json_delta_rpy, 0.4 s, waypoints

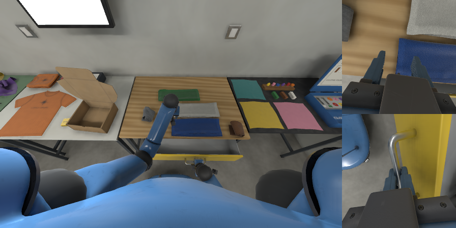R 258 -171 696, 37 0 -93, 93 0 37, 12. L 520 -3 905, 24 -1 -97, -7 -100 0, 56. Base. Head 0 56. Camera 102 1 1552, 56 0 -83, 0 -100 0

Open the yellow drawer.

{"right": {"position": {"x": -40.7, "y": -1.9, "z": -1.0}, "rotation": {"roll": 0.0, "pitch": 4.7, "yaw": 0.0}, "grip": 0.08}, "left": {"position": {"x": -0.5, "y": -0.2, "z": 0.2}}}
